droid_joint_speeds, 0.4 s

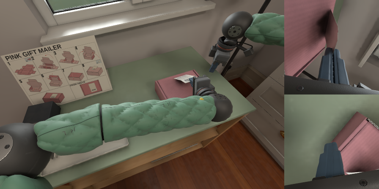R joints 110 43 -107 92 103 -85 -9, 860 -254 139, 3 1 -100, -82 57 -2, 0. L joints 102 21 -104 112 27 -74 14, 817 -127 141, 90 -18 -40, 41 4 91, 0. Torso joints 453. Base. Camera 482 161 579, 59 -9 -80, -23 -97 -6

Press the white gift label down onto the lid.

[-0.07, -0.30, 0.01, -0.19, 0.04, 0.02, 0.10, 1.00, -0.09, -0.02, -0.06, 0.05, -0.13, -0.06, 0.09, 1.00, -0.001, 0.000, 0.000, 0.000]
